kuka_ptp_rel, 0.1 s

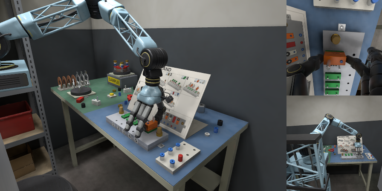R joints 5 66 -58 97 65 58 86, 565 -470 65, -3 1 -100, -99 -11 3, 56, tips 0 -40 176, 30 98 176, 0 39 179, -30 105 172. Torso joints 593. Base. Camera 150 -1007 443, 54 77 -35, 82 -57 0

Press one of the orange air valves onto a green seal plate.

PTP_REL {A1 -0.20, A2 -0.52, A3 -0.35, A4 0.15, A5 -0.47, A6 0.31, A7 0.17}
GRIP(57.1)
SET_thumb({thumb_x 0.0, thumb_y -3.1, thumb_z -0.2})
SET_middle({middle_x 0.0, middle_y 2.1, middle_z 0.2})
